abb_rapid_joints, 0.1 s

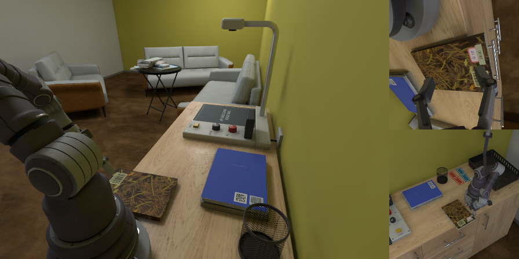R joints 40 -39 126 118 -18 51 59, 27 179 894, 33 -27 -90, -60 68 -42, 61. Camera 45 -261 1215, 43 77 -47, 87 -49 0
MoveAbsJ [40.2,-39.5,125.8,118.3,-18.2,51.4,58.6], vmax, fine, tool0;
g_MoveTo 60.7;

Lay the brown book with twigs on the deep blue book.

MoveAbsJ [55.0,-61.9,136.5,89.4,-30.6,63.0,71.2], vmax, fine, tool0;
